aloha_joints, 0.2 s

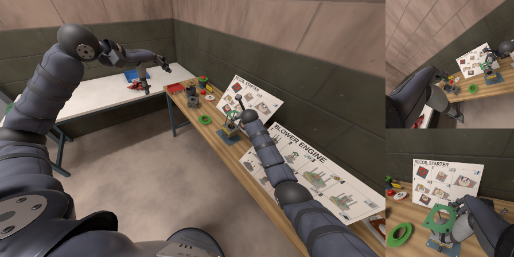R joints 47 4 -34 66 -2 -62 89, 758 -75 1045, 42 44 -80, 73 -69 1, 49, tips 15 5 124, 15 94 126, 6 45 63, -10 43 56, -22 42 51. L joints 59 65 -24 118 76 -72 19, 529 270 1337, 34 -16 -93, -84 39 -37, 96, tips 15 12 123, 21 -106 124, 4 -106 125, -13 -107 122, -28 -104 102. Torso joints 846. Base. Camera 127 22 1557, 66 19 -72, 27 -96 0
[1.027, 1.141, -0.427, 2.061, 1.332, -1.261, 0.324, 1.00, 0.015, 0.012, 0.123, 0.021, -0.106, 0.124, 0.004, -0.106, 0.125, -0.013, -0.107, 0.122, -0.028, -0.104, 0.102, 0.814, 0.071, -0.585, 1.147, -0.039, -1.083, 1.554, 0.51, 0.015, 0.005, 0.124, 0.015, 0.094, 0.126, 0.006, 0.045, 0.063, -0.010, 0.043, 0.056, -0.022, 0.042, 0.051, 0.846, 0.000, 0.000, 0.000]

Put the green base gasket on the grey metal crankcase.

[1.027, 1.141, -0.427, 2.061, 1.332, -1.261, 0.325, 1.00, 0.015, 0.012, 0.123, 0.021, -0.106, 0.124, 0.004, -0.106, 0.125, -0.013, -0.107, 0.122, -0.028, -0.104, 0.102, 0.810, 0.069, -0.586, 1.137, -0.044, -1.071, 1.558, 0.35, 0.016, 0.015, 0.125, 0.015, 0.084, 0.127, 0.006, 0.045, 0.063, -0.010, 0.043, 0.056, -0.022, 0.042, 0.051, 0.846, 0.000, 0.000, 0.000]
